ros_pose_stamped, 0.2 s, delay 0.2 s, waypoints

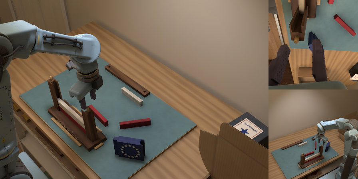R 410 59 210, 0 1 -100, 96 29 0, 41. Camera -36 -721 1026, 46 58 -67, 75 -66 -6
pose: {position: {x: 0.4101, y: 0.0589, z: 0.2105}, orientation: {x: -0.596, y: -0.803, z: -0.003, w: 0.002}}
gripper: {position: 0.0407}

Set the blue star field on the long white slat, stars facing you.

pose: {position: {x: 0.4450, y: -0.0524, z: 0.1505}, orientation: {x: -0.484, y: -0.875, z: 0.001, w: -0.001}}
